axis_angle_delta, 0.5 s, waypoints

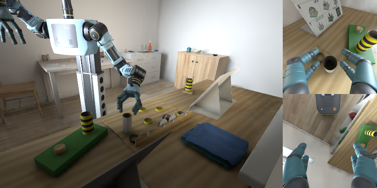R 474 29 426, 0 0 -100, 0 100 0, 112, tips 19 -66 131, 19 66 131, -19 66 131, -19 -66 131. L 387 570 135, 79 5 -62, 6 -100 0, 54, tips 19 35 131, 19 -35 131, -19 -35 131, -19 35 131. Base. Camera 959 823 478, -88 -28 -39, -32 95 3

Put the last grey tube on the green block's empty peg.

right position: 0.0 0.0 0.0; rotation: 0.75 -0.66 -0.07 0.1
left position: 0.8 0.0 -2.5; gripper: 5.2; thumb: 0.0 -0.2 0.0; index: 0.0 0.1 0.0; middle: 0.0 0.2 0.0; ring: 0.0 -0.1 0.0
